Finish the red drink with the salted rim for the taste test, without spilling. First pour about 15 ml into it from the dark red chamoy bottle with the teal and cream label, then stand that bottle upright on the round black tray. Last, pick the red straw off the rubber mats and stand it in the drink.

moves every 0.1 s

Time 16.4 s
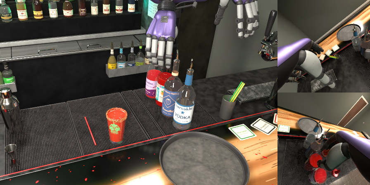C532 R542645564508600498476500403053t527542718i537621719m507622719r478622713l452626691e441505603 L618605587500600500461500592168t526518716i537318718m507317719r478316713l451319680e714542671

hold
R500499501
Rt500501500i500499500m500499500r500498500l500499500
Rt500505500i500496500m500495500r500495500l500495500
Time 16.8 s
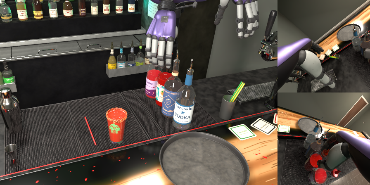C532 R542645564508600498476500403051t527543718i537620719m507621719r478621713l452625692e441505603 L618605587500600500461500592168t526518716i537318718m507317719r478316713l451319680e714542671

R501500501r500495500
R502500501t499504500i500496500m500495500r500495500l500495500
R502499500t499504500i500496500m500495500r500495500l500495500
Rt500504500i500496500m500495500r500495500l500495500
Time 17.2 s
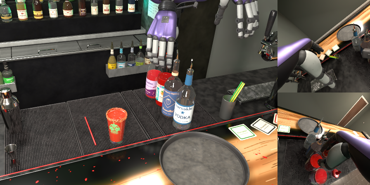C532 R543645563508600498476500403038t526549718i537614719m507614719r478614713l452618692e442505602 L618605587500600500461500592168t526518716i537318718m507317719r478316713l451319680e714542671

Rt500504500i500496500m500495500r500495500l500494500
Rt500499500i500496500m500495500r500495500l500494500
Ri500496500m500495500r500495500l500494500
Ri500496500m500495500r500495500l500494500
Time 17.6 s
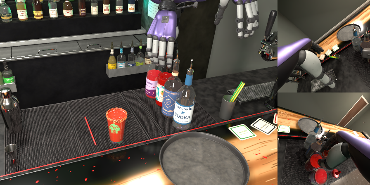C532 R543645563508600498476500403033t526549718i537610719m507608719r478608713l452611692e442505602 L617605587500600500461500592168t526518716i537318718m507317719r478316713l451319680e714542671

Ri500496500m500495500r500495500l500494500
Ri500496500m500495500r500495500l500494500
Ri500495500m500495500r500495500l500494499
Ri500501500m500495500r500495500l500494499
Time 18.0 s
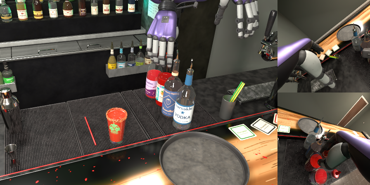C532 R543645563508600498476500403029t526548718i537605720m507601719r478600713l452602691e442505602 L617605587500600500461500592168t526518716i537318718m507317719r478316713l451319680e714542671

Rm500499500r500495500l500494500
Rt501511498i500495499m500499499r500498500l500501500
Rt502519496i500490498m501497498
Rt501516497
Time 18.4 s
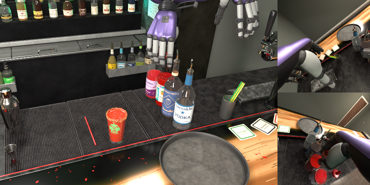C532 R543645563508600498477500403025t526552718i537605720m507601719r478597713l452601691e442505602 L618605587500600500461500592168t526518716i537318718m507317719r478316713l451319680e714542671

Rt501517496i499490497m500495498
Rt501520495i499488496m500494497
Rt502520494
Rt502523494i499485496m501492497r500498500l500498500
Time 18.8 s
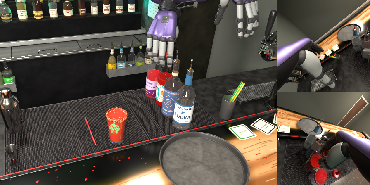C532 R543645563508600498477500403024t526552717i537605720m507601719r478597713l452602691e442505602 L618605587500600500461500592168t526518716i537318718m507317719r478316713l451319680e714542671

hold
Rt502523494
hold
hold
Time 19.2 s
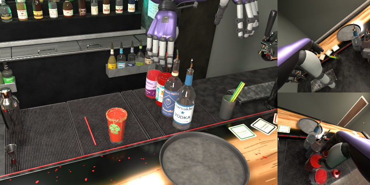C532 R543645563508600498477500403024t526552718i537605720m507600719r478596713l452600691e442505602 L618605587500600500461500592168t526518716i537318718m507317719r478316713l451319680e714542671

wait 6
R499500502
hold
hold
R499499502t503525493i499484495m500492497
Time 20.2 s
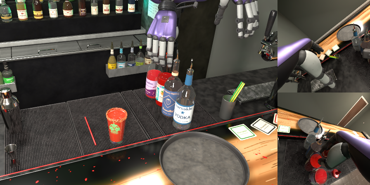C532 R543645563508600498477500403024t526552718i537605720m507600719r478596713l452600691e442505602 L618605587500600500461500592168t526518716i537318718m507317719r478316713l451319680e714542671

R499498502t503526493m500491497
Rt503528492i498483494
R499497502i498482494m501491496
Rt503531491i498481493
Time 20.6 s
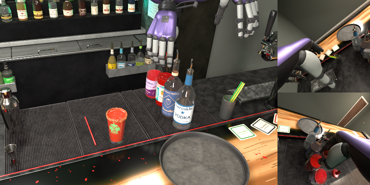C532 R543645563508600498477500403024t526552718i537605720m507600720r478596713l452600691e442505603 L618605587500600500461500592168t526518716i537318718m507317719r478316713l451319680e714542671

R499496501
R500495501
R500494502
R500493502
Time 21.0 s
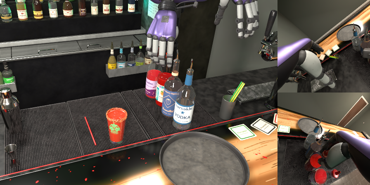C532 R543645563507600498477500403024t527553718i537605720m507600720r478596713l452600691e442505603 L617605587500600500461500592168t526518716i537318718m507317719r478316713l451319680e714542671

R500492502
hold
hold
hold
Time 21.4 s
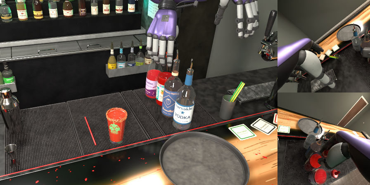C532 R543644563508600498476500403024t527553718i537605720m507600720r478596713l452600691e441504603 L618605587500600500461500592168t526518716i537318718m507317719r478316713l451319680e714542671

R499494502
R498491502
R496488500500499500500
R493484498
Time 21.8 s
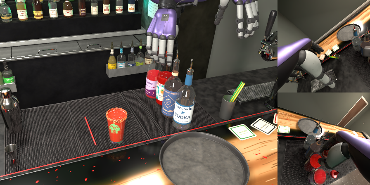C532 R542642563508600498477500403023t527553718i537605720m507600720r478595713l452600691e440504604 L618605587500600500461500592168t526518716i537318718m507317719r478316713l451319680e714542671

R488485495500498500500
R484487493
R480491492500498500500
R477492490499497500500
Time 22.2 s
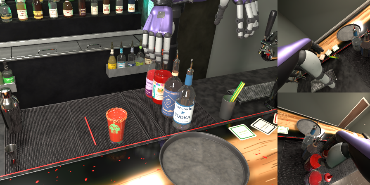C532 R536639559508600499480500402023t527553718i537606720m507600720r478595713l452600691e430504609 L618605587500600500461500592168t526518716i537318718m507317719r478316713l451319680e714542671

R473494489499497500500t501529491i499479493m501490496
R471495489500497500500
R470496489500497500500
R470497489499497500500
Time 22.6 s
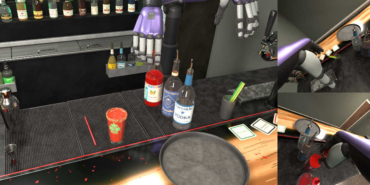C532 R526639554508600500486501401024t527553718i538605720m507600720r478595713l452600691e414510615 L617605587500600500461500592168t526518716i537318718m507317719r478316713l451319680e714542671

R471499491499498500500e481518506
R473500492499498500500e486517504
R477501493499498500500e494511501
R481501495
